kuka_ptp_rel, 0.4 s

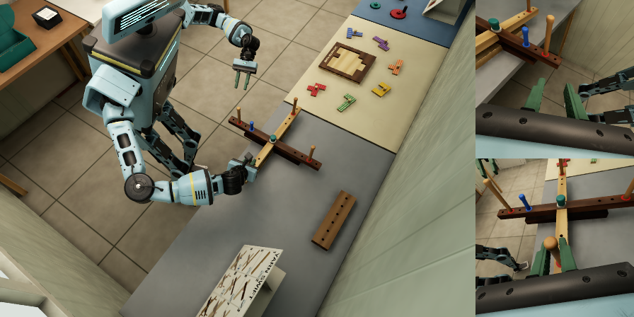R joints 74 55 -66 87 -57 57 -72, 531 -220 140, 12 81 -58, 99 -15 0, 17. L joints 40 57 -34 118 -76 61 -58, 380 162 143, 0 -83 -55, -100 0 0, 34. Torso joints 470. Base. Camera 693 -830 1240, -17 48 -86, 96 28 -4

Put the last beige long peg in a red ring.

R: GRIP(33.6)
